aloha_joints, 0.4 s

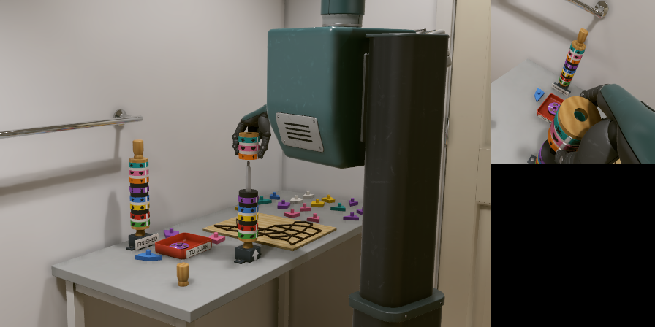R joints 105 64 -117 102 103 -34 12, 557 -185 293, -10 29 -95, 91 41 3, 47, tips 15 15 124, 23 78 125, 6 76 125, -10 43 56, -22 41 51. Torso joints 781. Base. Camera -722 771 557, 79 -58 -18, -59 -81 0
[1.824, 1.112, -2.040, 1.787, 1.805, -0.591, 0.210, 0.49, 0.015, 0.015, 0.124, 0.023, 0.078, 0.125, 0.006, 0.076, 0.125, -0.010, 0.043, 0.056, -0.022, 0.041, 0.051, 0.781, 0.000, 0.000, 0.000]

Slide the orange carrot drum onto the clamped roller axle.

[1.789, 1.105, -2.055, 1.790, 1.748, -0.531, 0.241, 0.34, 0.016, 0.031, 0.122, 0.023, 0.070, 0.124, 0.006, 0.069, 0.123, -0.010, 0.044, 0.056, -0.021, 0.041, 0.051, 0.781, 0.000, 0.000, 0.000]
